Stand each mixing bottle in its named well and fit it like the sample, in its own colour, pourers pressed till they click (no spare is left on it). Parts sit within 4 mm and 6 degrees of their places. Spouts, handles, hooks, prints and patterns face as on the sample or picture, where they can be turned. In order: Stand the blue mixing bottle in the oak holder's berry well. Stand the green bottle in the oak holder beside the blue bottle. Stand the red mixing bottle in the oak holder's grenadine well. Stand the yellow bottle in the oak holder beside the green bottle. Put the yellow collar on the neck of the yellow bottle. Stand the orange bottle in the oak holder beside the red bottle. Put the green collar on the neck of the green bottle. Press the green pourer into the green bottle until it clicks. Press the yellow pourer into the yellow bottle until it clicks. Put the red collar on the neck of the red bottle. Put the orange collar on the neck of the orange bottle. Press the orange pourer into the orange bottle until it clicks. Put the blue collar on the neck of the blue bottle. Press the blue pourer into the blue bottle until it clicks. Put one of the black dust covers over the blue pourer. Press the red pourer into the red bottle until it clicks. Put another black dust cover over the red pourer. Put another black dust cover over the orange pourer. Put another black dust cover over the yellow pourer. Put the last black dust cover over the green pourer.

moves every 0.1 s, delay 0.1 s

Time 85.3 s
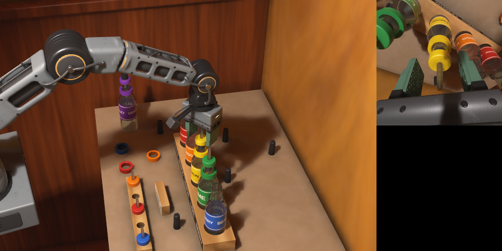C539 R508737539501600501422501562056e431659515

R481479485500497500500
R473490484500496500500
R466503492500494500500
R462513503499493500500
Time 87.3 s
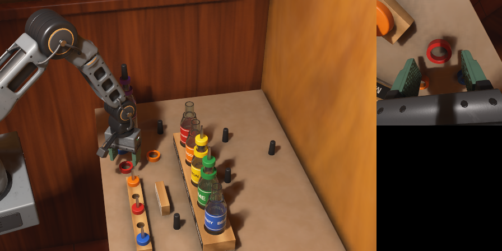C539 R451783564501600500406501533064e419659537

R500500500
hold
R500501500
R500506500
R500513500
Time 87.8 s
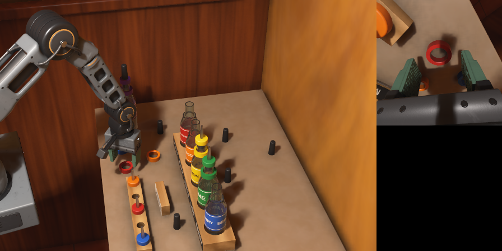C539 R451785564501600501406501533064e419661538

R501516500
R500516499500500500486
R500512500
R500508500
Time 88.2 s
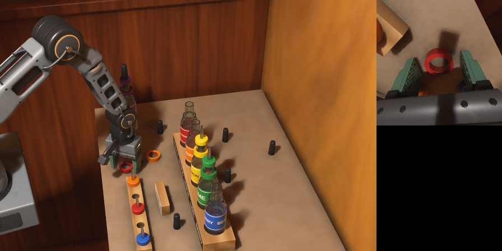C539 R451791564501600500406501533064e421664539

hold
hold
R500500500500500500487
hold
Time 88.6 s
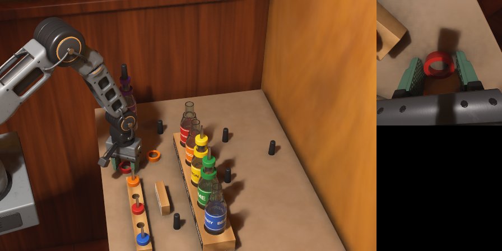C539 R451792564501600501406501533045e422666540

hold
hold
R500500500500500500494
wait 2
R500493500
R502483500
R508469502500501500500
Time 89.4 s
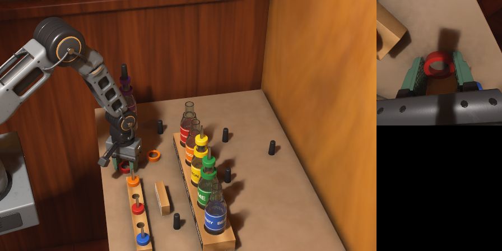C539 R451790564501600501406501533042e421664539

R516458505500503500500
R525454508500504500500
R531454510500505500500
R534455511500507500500
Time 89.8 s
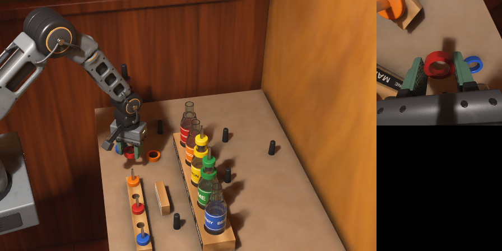C539 R457775566501600501407501536042e418656535

R534456511500508500500
R535457511500508500500
R536457511500508500500
R537459512500509500500
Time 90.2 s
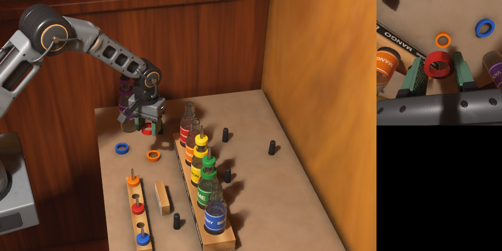C539 R474754572501600501412501547042e418654531

R538461513500509500500
R540466515500509500500
R542472517500508500500
R536487517500506500500
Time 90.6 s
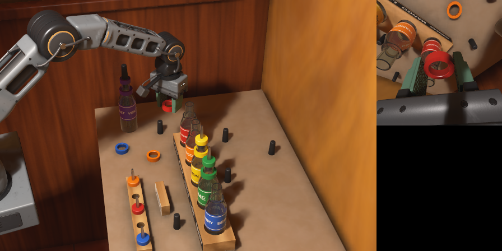C539 R488739577501600500418500557042e422659532

R528500514500505500500
R516511509
R508515504
R502510501
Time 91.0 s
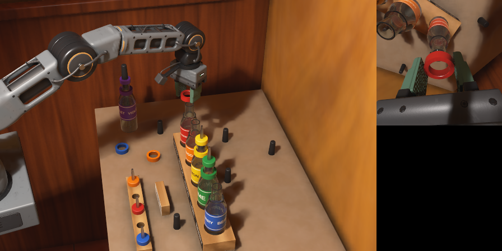C539 R500738583500600500422500563042e430676536

R501504500
hold
hold
R500504500
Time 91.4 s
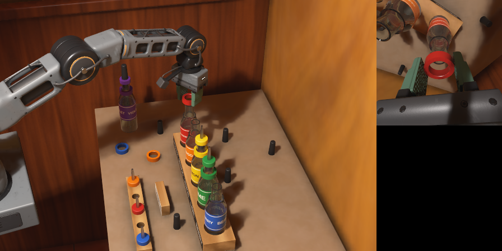C539 R500740583500600500422500563042e430677536

R500508500
R500515500
R500518500
R500521500
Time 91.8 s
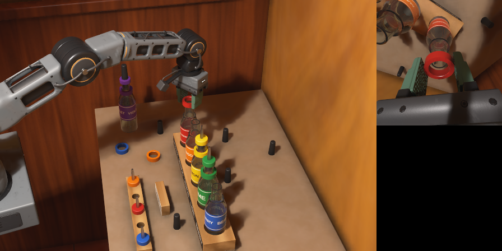C539 R500745583500600500422500563042e431679537

R500520500
R500516500
R500510500500500499522
hold
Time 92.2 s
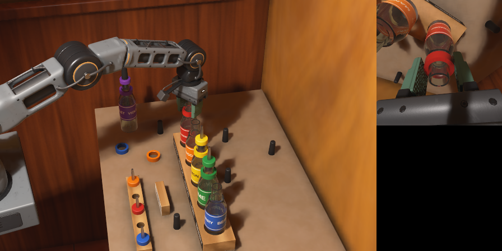C539 R500752583500600500422500563042e432681537

hold
R500500500
hold
hold
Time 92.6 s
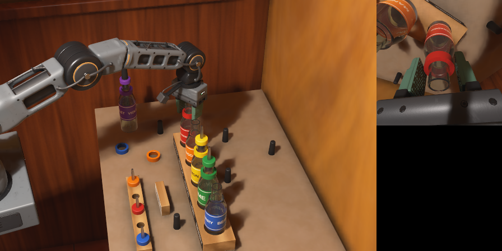C539 R500753583501600500422501563051e432681537

hold
hold
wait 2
R500493500
R500484499
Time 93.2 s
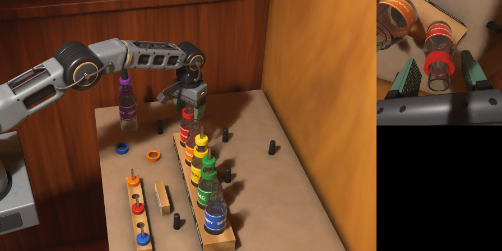C539 R500753583501600500422501563064e432681537

R498470498500501500500
R496462496500502500500
R491468492500505500500
R485482488500507501500
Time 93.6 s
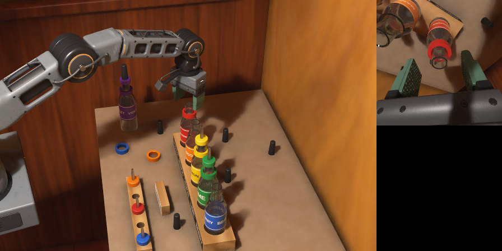C539 R498739581501600500424501566064e429671535

R479500487500511501500
R474514490500515500500
R471526496500517500500
R472532501500518500500
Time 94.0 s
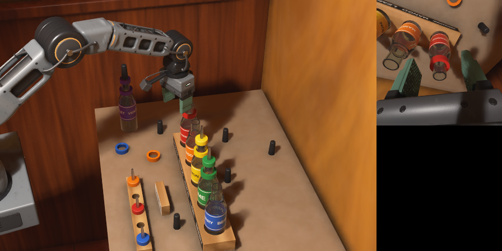C539 R490742577501600500436500577064e424662533

R473540502500517500500
R474545502500515500500
R475549500500512500500
R478550500500509500500
